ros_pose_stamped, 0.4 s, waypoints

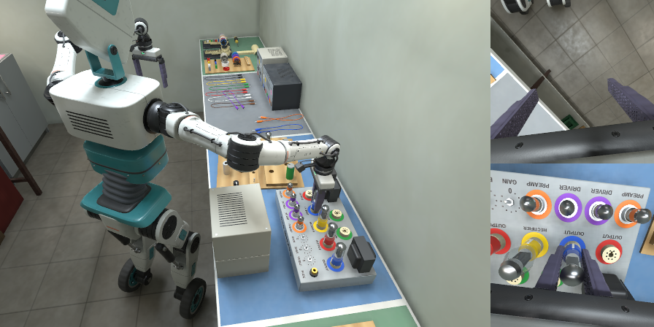R 158 -715 95, 0 -1 -100, 90 43 0, 31. L 479 179 283, 0 0 -100, 0 100 0, 128. Base. Camera -626 -763 916, 71 29 -64, 38 -93 -1
right_pose: {position: {x: 0.1576, y: -0.7152, z: 0.0951}, orientation: {x: 0.532, y: 0.847, z: -0.003, w: 0.002}}
right_gripper: {position: 0.0315}
left_pose: {position: {x: 0.4788, y: 0.1787, z: 0.2827}, orientation: {x: 0.000, y: 1.000, z: -0.001, w: 0.001}}
left_gripper: {position: 0.1280}
base: {forward: 0.0000, left: 0.0000, turn_left: 0.000}

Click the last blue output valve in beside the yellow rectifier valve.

right_pose: {position: {x: 0.1585, y: -0.7151, z: 0.0835}, orientation: {x: 0.531, y: 0.847, z: 0.000, w: 0.001}}
right_gripper: {position: 0.0215}
left_pose: {position: {x: 0.4794, y: 0.1768, z: 0.2827}, orientation: {x: 0.000, y: 1.000, z: 0.000, w: 0.000}}
